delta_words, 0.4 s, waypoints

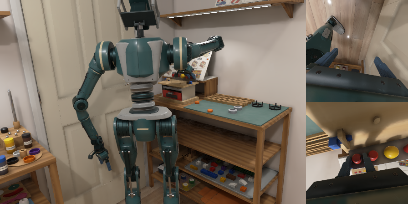R 275 345 1835, 52 70 48, -68 0 74, 35. L -383 873 1505, 16 98 12, -62 0 79, 110. Base. Camera 1387, -2 28 96, 100 6 0

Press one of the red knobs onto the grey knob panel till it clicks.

R left 16 up 23 near 15 tipaway 1 cw 3 tipleft 4 L away 1 B500499500
